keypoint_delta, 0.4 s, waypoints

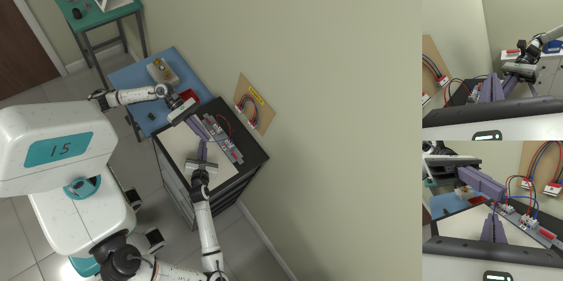R 55 1077 492, 6 34 94, 98 15 -12, 4. L 65 994 476, 68 23 -69, -71 0 -70, 3. Base. Camera 1128, 8 90 42, 100 -8 0

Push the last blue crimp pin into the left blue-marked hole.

R500500500505500499496499500 L500498501490502489510502509 B500500500
